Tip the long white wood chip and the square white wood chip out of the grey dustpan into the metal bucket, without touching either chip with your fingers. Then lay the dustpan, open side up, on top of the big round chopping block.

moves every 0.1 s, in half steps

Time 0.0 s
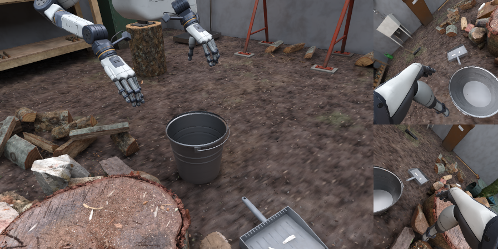C533 R444587433500600499572499431096t515488623i521606624m504606625r487607622l472604602e374521488 L508578488500600499427501568096t515512623i521394624m504394625r487393622l472396602e501557567

Lt500499500i500501500m500501500r500501500l500501500
R506498497499498501500 L500500500500502500500t500489501i500512501m500512500r500512500l500509505
R513496493496496504500 L501498501500506500500i500513501l500508504
R527490488493490507500 L504496502500512500500t500485501i500514501m500512500r500512500
R542484483488484511500 L508496503497520500500t500487500i500511500m500512500r500512500l501510504
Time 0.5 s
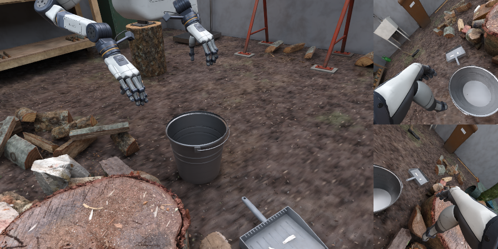C533 R449586430496600495576500435096t515488623i521606624m504606625r487607622l472604602e376523485 L508578488500600499432501573075t515498624i521409626m504407625r488406622l472406607e502557568

R554480476484480515500 L510494505497526500500t500494501i500502500m500502500r500507500l500505502
R564478472483478516500 L510494505497530500500t501481500i500509500m500506500r500507500l500506501
R570476469481476518500 L511492506497534500500t500495500i500502500m500501500
R569474468480474519500 L511492506499534501500t501481498i500510500m500507500
R569474468478474518500 L511492506499534501500t499506500i500499500m500503500
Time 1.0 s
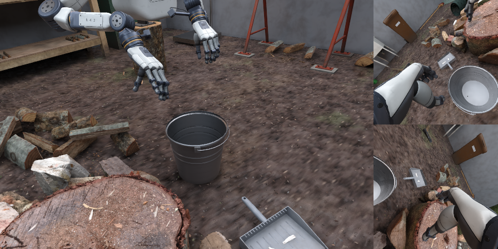C533 R466579422482595475588504453096t515488623i521606624m504606625r487607622l472604602e387526468 L511576489499600497457503590049t516481624i521419626m504415625r488415622l473414609e512555574

R569476468480474516500 L511492506497534500500t499507500
R572474468480474516500 L513492507497534500500t499511500
R572474468480474516500 L511492506497534500500
R566476471481476515500 L511494506497534500500
R559478475483480514500 L513494505499534501500
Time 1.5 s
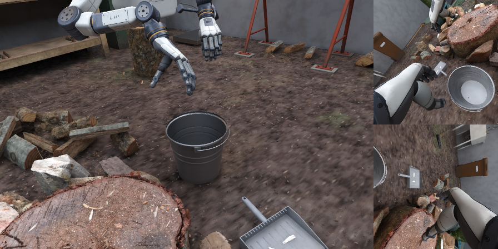C533 R484572413475585454595513472096t515488623i521606624m504606625r487607622l472604602e406531457 L514574491499600495488505599060t515491624i521416626m504416625r488415622l473413609e524551580

R544484483486484511500 L513494505499536501500
R529488487490488507500 L511492506497536500500
R514494492496494504500 L511492506497534500500
L513492507499534501500
L513492507499534501500
